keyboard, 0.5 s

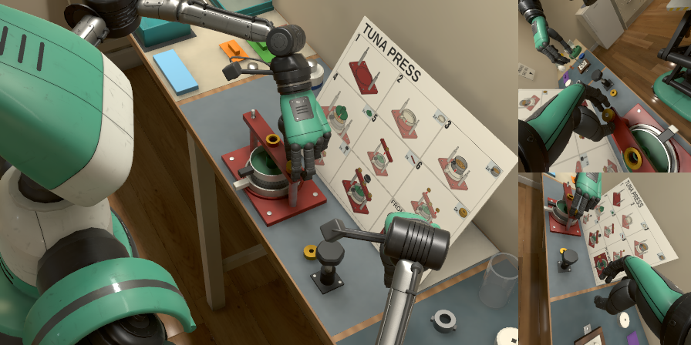R 187 872 608, 0 100 -1, 22 1 98, 34, tips 15 22 124, 23 71 126, 6 71 125, -10 40 66, -21 39 60. L 55 920 862, 0 100 0, -29 0 96, 31, tips 16 -24 124, 24 -70 125, 5 -69 125, -10 -42 58, -22 -41 53. Base. Camera 1041, -1 74 68, 100 1 0

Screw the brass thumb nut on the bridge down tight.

R> x1 L> q5 z2 thumb -1 -1 1 ring 0 1 5 little 0 1 5
